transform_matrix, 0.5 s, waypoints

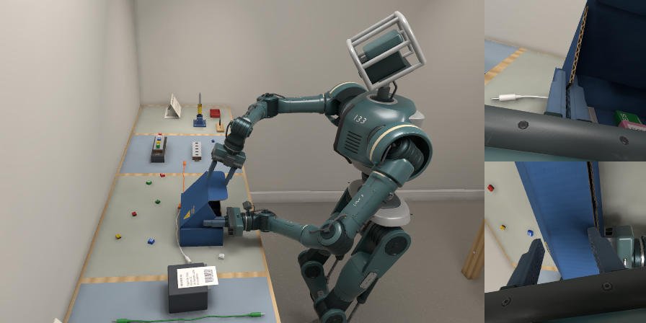R 568 -17 210, 35 0 -94, -94 2 -35, 56. L 611 84 97, 100 0 3, 0 -100 2, 2. Base. Camera 676 1174 906, -14 -88 -46, -99 13 6
right matrix: -0.019 -0.936 0.352 0.568 -1.000 0.019 -0.004 -0.017 -0.003 -0.352 -0.936 0.210; gripper: 0.056
left matrix: -0.029 0.001 1.000 0.611 0.020 -1.000 0.002 0.084 0.999 0.020 0.029 0.097; gripper: 0.002
base: 0.000 0.000 0.000

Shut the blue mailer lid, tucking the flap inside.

right matrix: -0.042 -0.964 0.263 0.594 -0.999 0.040 -0.012 -0.017 0.001 -0.263 -0.965 0.167; gripper: 0.048
left matrix: -0.028 0.001 1.000 0.611 0.026 -1.000 0.002 0.085 0.999 0.026 0.028 0.097; gripper: 0.000
